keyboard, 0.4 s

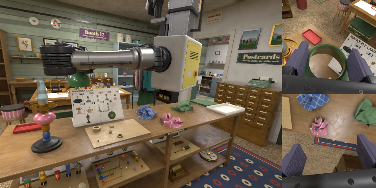R 187 -63 1402, 0 100 0, 58 0 81, 94. L -379 68 869, -86 34 38, 41 0 91, 71. Base. Camera 524, 1 23 97, 100 -6 0

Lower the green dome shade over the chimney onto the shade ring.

L> a63 r55 s46 q4 x10
